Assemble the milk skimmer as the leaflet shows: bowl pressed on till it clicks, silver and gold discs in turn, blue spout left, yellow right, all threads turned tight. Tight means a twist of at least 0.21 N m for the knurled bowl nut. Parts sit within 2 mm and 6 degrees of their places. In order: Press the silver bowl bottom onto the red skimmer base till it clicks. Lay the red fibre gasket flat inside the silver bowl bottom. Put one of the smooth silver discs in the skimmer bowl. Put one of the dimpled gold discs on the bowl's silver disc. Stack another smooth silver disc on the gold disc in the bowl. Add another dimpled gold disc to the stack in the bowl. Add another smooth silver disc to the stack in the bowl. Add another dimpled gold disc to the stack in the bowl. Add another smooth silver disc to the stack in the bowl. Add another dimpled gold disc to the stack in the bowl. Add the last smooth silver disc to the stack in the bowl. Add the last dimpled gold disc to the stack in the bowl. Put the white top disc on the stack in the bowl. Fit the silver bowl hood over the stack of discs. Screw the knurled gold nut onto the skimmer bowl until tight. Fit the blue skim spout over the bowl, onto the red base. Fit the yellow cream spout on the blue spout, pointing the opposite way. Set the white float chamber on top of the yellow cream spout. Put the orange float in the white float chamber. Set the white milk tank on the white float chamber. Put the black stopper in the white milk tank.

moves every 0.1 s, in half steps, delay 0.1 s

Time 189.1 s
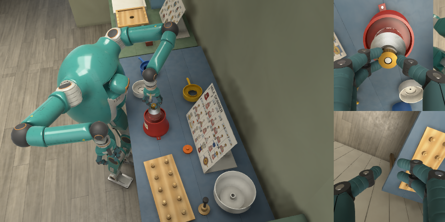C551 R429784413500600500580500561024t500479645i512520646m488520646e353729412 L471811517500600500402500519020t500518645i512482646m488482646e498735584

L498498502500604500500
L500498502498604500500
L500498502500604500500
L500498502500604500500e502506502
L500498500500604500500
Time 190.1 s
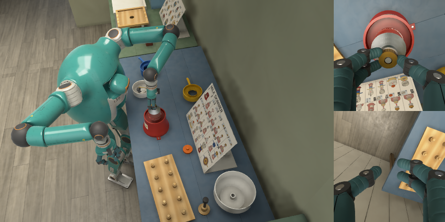C551 R429784413500600500580500561024t500479645i512520646m488520646e353729412 L472811518500600500516500599022t500520645i512481646m488480647e500740586

L500498500500484500500t500503500i500496500m500496500
L500500500500466500500
L500500500500436500500t500502500e498488500
L498500502500410500500
L498500500500398500500t500501500i500499500
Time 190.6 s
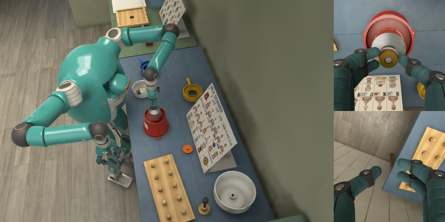C551 R429784413500600500580500561024t500479645i512520646m488520646e353729412 L472811518500600500481500598030t500524645i512477646m488476647e499739585

L498500500500398500500t500501500
L500500498500398500500e496486496
L500500498500396500500
L500500498500396500500
L498500498500396502500e498488496
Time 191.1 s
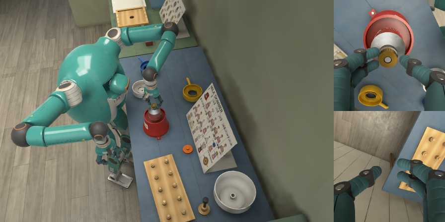C551 R429784413500600500580500561024t500479645i512520646m488520646e353729412 L471811518500600500408500540032t500525646i512476647m488476647e499736585

L500500498500396502500
L502500500502396500500
L500498500502398500500e494484496
L500500498500398500500
L502500498500396500500
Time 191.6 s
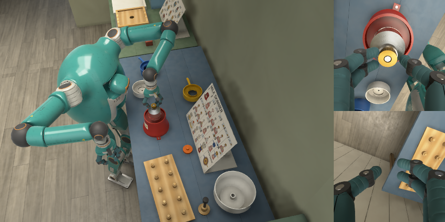C551 R429784413500600500580500561024t500479645i512520646m488520646e353729412 L471811517500600500415500448032t500525646i512476647m488476647e498733584

L502502498500396500500
L502500500500396500500e494482496
L500500500500396500500
L500498500500396500500
L502500500502398500500
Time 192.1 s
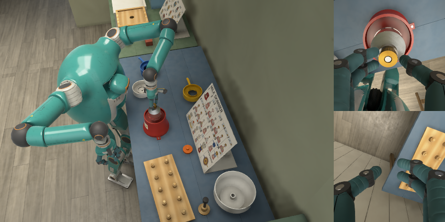C551 R429784413500600500580500561024t500479645i512520646m488520646e353729412 L472811517500600500486500401032t500525646i512476647m488476647e496729583

L502500500502398500500e492480494
L502500500500396500500
L502498502500396500500
L502500502500404500500
L502500502500440500500
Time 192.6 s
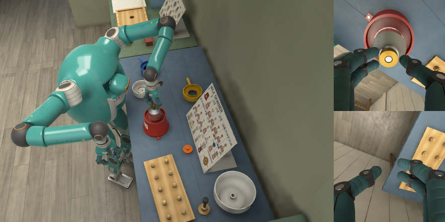C551 R428784413500600500580500561024t500479645i512520646m488520646e353729412 L472811517500600500579500439032t500525646i512476647m488476647e495725582

L500500500500478500500
hold
hold
L500500500t500496500i500504500m500505500
L500502500t500495500i500505500
Lt500495500m500506500
